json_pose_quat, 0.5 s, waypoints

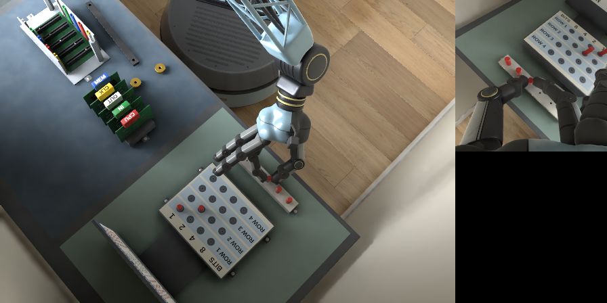R 774 279 849, 67 4 -74, 18 -98 11, 6, tips 0 -17 175, 30 121 160, 0 12 177, -30 121 160. Base. Camera 1048 215 1783, -30 -4 -95, -28 96 4
{"arm": {"position": [0.774, 0.279, 0.849], "rotation": [0.017, 0.927, 0.102, 0.360], "gripper": 0.006, "thumb": [0.000, -0.017, 0.175], "index": [0.030, 0.121, 0.160], "middle": [0.000, 0.012, 0.177], "ring": [-0.030, 0.121, 0.160]}, "base": [0.000, 0.000, 0.000]}

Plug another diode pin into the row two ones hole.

{"arm": {"position": [0.816, 0.211, 0.893], "rotation": [0.017, 0.928, 0.102, 0.359], "gripper": 0.000, "thumb": [0.000, 0.000, 0.168], "index": [0.030, 0.106, 0.170], "middle": [0.000, -0.014, 0.164], "ring": [-0.030, 0.106, 0.171]}}
